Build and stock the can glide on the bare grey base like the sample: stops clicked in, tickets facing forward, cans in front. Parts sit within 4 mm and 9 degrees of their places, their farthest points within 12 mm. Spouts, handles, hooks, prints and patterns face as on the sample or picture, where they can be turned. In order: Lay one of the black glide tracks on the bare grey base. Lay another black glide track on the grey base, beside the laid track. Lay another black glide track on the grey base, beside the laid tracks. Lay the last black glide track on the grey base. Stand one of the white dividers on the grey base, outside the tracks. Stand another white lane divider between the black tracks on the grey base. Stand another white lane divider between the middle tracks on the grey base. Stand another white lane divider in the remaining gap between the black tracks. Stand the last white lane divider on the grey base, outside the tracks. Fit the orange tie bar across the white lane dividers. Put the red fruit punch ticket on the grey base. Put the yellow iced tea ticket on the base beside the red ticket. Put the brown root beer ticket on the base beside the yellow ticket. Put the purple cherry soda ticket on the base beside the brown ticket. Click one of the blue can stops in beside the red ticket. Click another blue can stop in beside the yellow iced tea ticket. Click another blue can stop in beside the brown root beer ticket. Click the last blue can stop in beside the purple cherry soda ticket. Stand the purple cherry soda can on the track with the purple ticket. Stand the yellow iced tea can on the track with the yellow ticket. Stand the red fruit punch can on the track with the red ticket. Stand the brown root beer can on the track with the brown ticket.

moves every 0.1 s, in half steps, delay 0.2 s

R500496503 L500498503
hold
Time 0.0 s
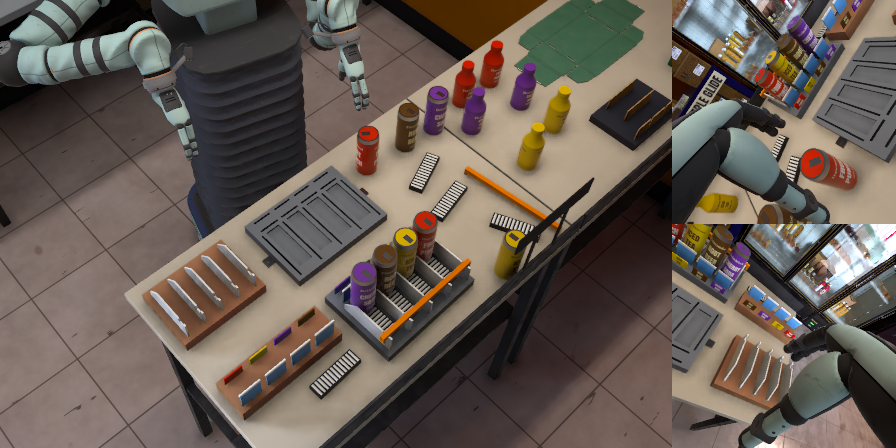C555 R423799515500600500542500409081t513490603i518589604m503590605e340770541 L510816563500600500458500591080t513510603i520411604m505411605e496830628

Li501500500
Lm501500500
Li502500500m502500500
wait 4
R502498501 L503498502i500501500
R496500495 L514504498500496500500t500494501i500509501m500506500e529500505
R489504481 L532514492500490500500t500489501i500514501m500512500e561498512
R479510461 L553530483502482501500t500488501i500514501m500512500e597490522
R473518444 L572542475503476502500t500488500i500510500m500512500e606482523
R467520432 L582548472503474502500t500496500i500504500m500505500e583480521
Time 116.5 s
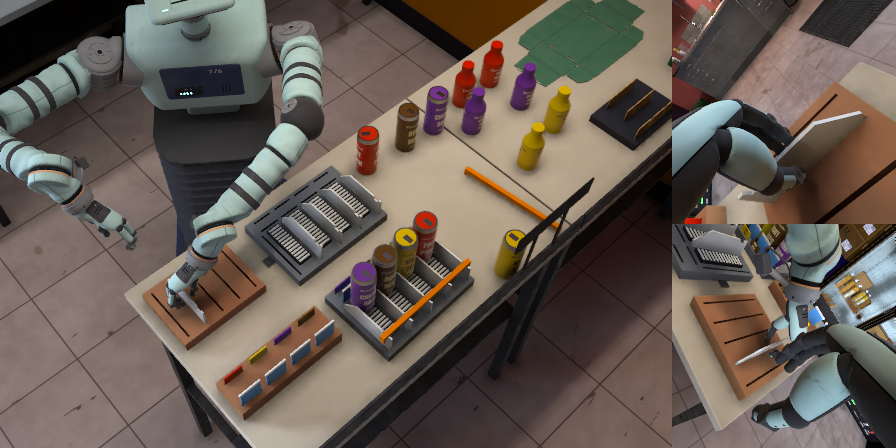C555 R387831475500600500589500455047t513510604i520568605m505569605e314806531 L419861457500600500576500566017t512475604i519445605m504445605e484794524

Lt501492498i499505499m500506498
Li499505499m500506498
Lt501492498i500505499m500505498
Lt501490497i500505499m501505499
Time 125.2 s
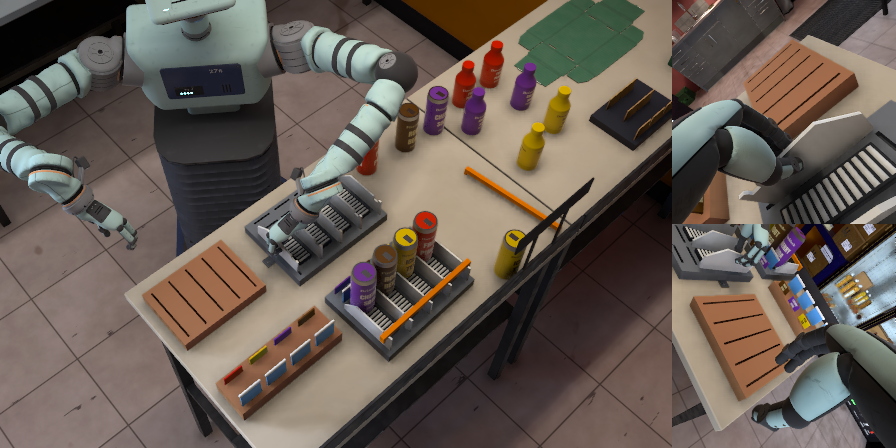C555 R387831475500600500589500455047t513510604i520568605m505569605e314806531 L469858487491599513576498565000t514466604i518453604m503454604e533787549

Lt500486495i500505499
Lt501486494i500506498
L500496503t501485494i500508497
L500486503
L499472502
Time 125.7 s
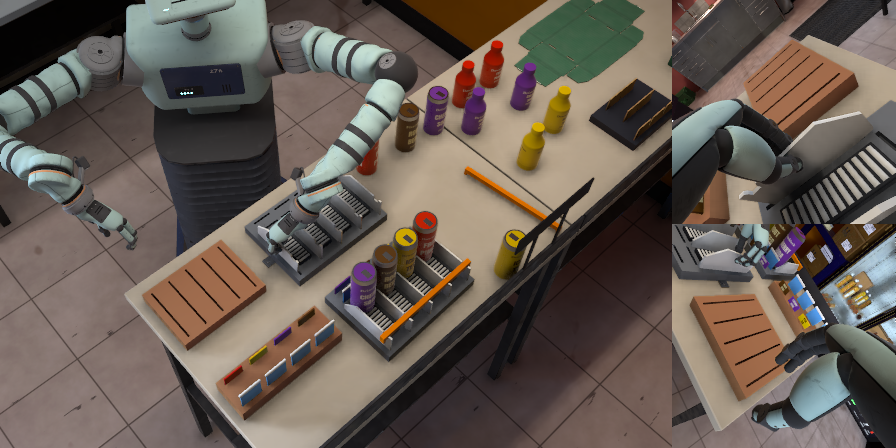C555 R387831475500600500589500455047t513510604i520568605m505569605e314806531 L469858487491599513576498565000t513465604i518454605m504454604e533787549

L498464503t499494497i499507497m499506497
L499464504t500492496
L499476504t500489495m500507496
L499488502t501485494
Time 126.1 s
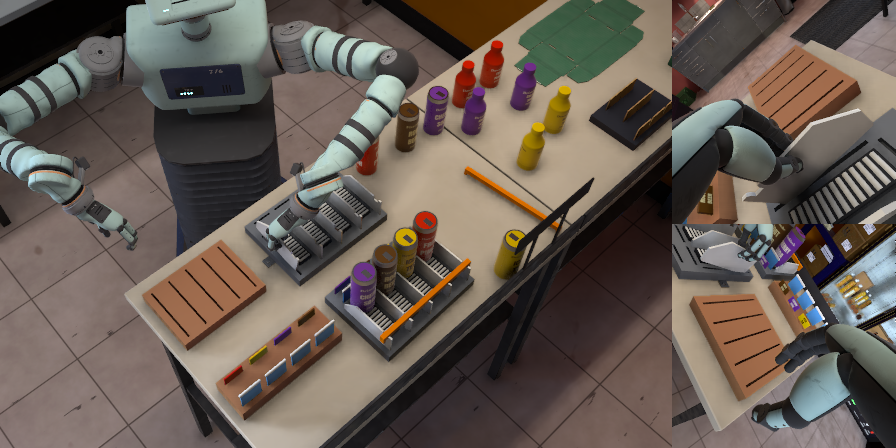C555 R387831475500600500589500455047t513510604i520568605m505569605e314806531 L469853487491599513576498565000t513467604i518455605m504454604e534786551

Lm501507496
Lt500486494
hold
L502500504492504494500
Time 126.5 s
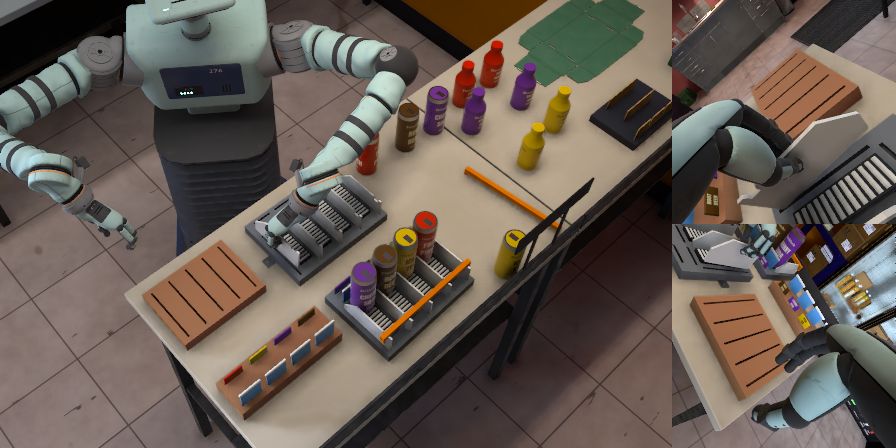C555 R387831475500600500589500455047t513510604i520568605m505569605e314806531 L468851487491599513576498565000t513467604i518455605m504455603e534785551

L502502504484506488500e494488501
L502504504481506488500
L500504503481506488500
L500506503489504491500
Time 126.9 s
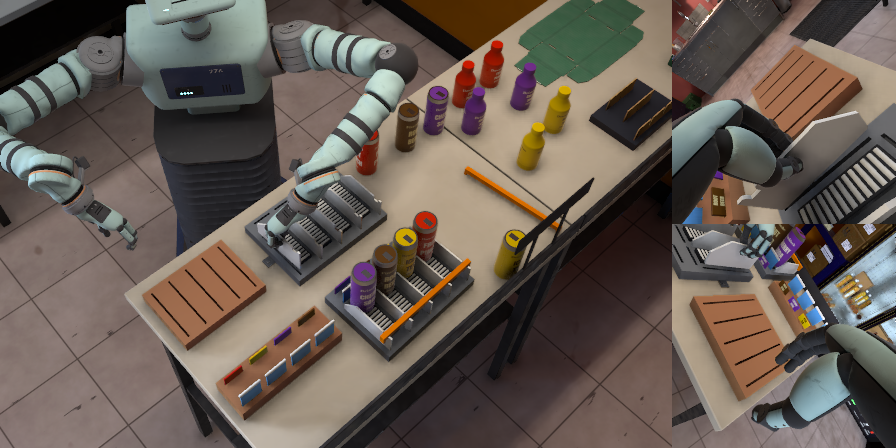C555 R387831475500600500589500455047t513510604i520568605m505569605e314806531 L469852487497600506577498563000t513466604i518454605m504455603e533783552

L500510503e493500492
L500510503e493500492
L499508504
L496506505503500502500
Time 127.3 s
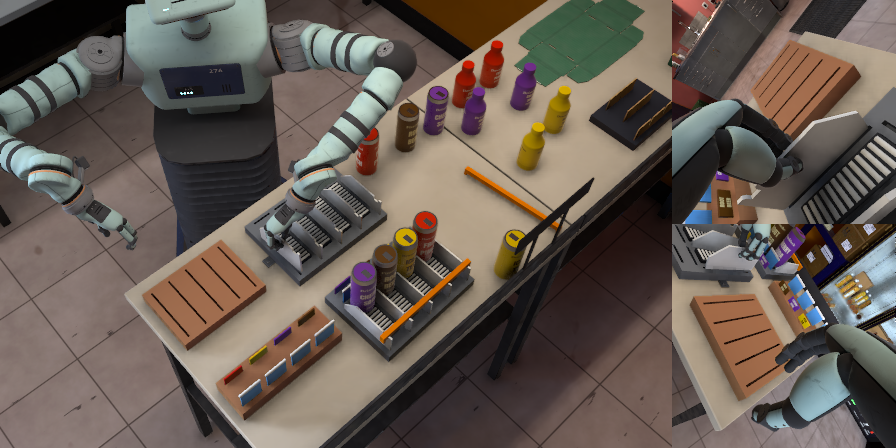C555 R387831475500600500589500455047t513510604i520568605m505569605e314806531 L469855487502600499579499562000t513466604i518454605m504455603e532782552

L496504505508500506500
L498506506511500509500
L498508506511500511500
L499512504510500510500
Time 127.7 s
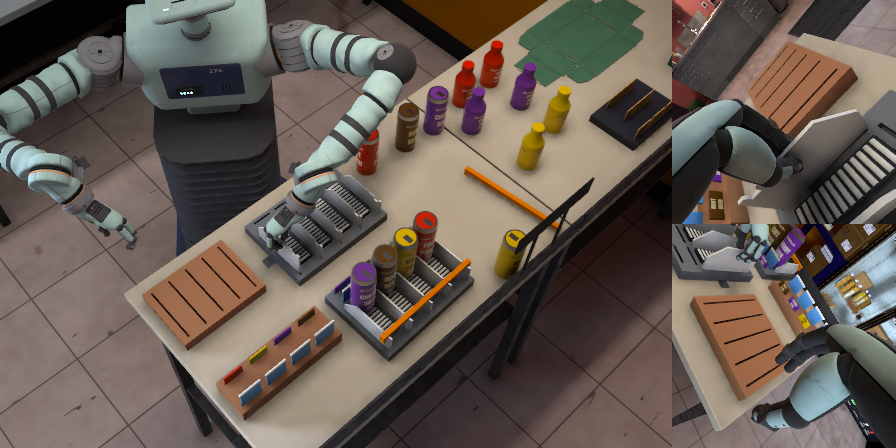C555 R387831475500600500589500455047t513510604i520568605m505569605e314806531 L469856488500600502579499561000t513466604i518455605m504455603e532783551

L499516504506500505500
L502520504
L502524504i500505498
L501498498500500500500
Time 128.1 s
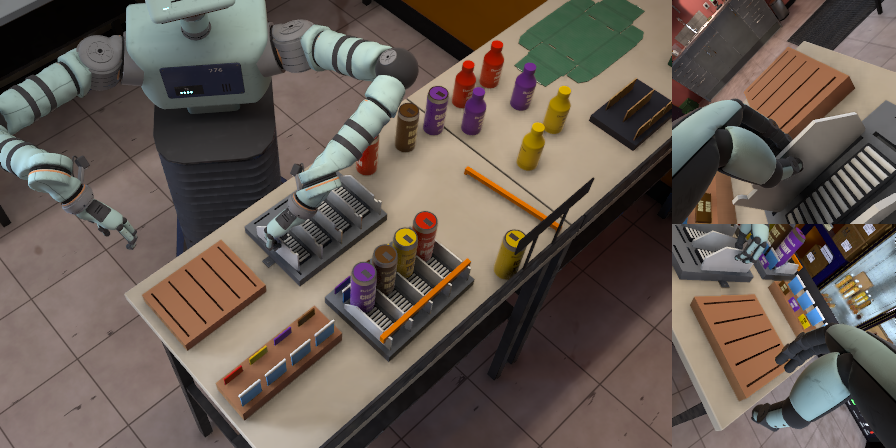C555 R387831475500600500589500455047t513510604i520568605m505569605e314806531 L468857488493599508579500562000t513467603i518455604m504456602e534786550

L501498498
hold
hold
hold
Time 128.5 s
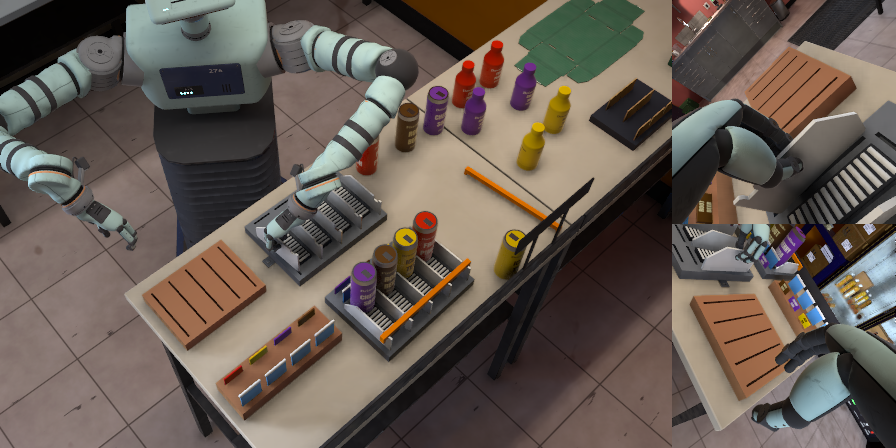C555 R387831475500600501589500455047t513510604i520568605m505569605e314807531 L468856488493599508579500562000t513467603i518455604m504456602e534787550

hold
L500492503
L500482503
L499476502
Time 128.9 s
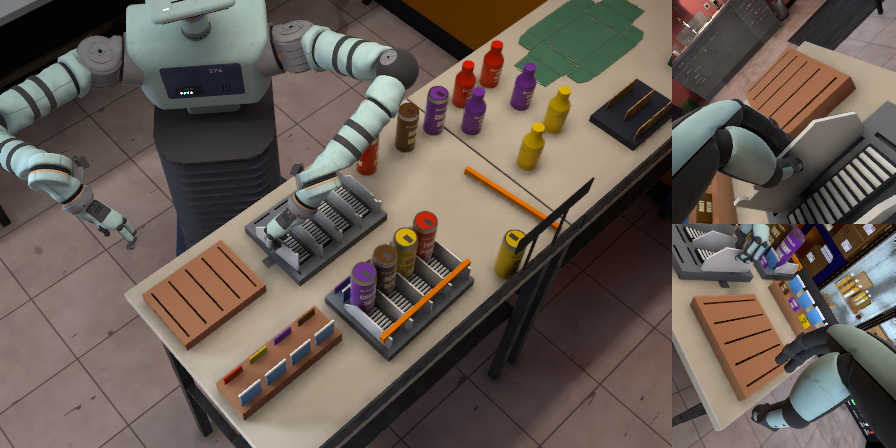C555 R387831475500600500589500455047t513510604i520568605m505569605e314806531 L468856488493599508579500562000t513467603i518454604m504456602e534786550

L499476502
L499482504
hold
hold
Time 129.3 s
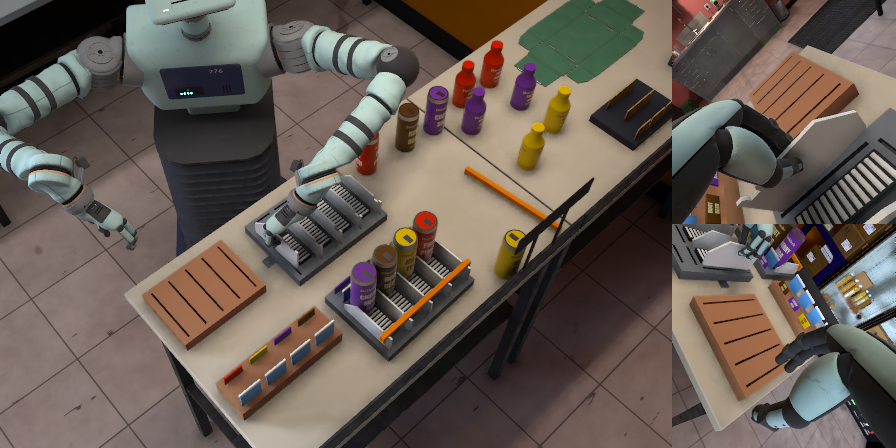C555 R387831475500600500589500455047t513510604i520568605m505569605e314806531 L468852488493599508579500562000t513467603i518454604m504456603e534785551

hold
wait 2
L502500501495502496500
L506504499490506493500
L506504499489508491500
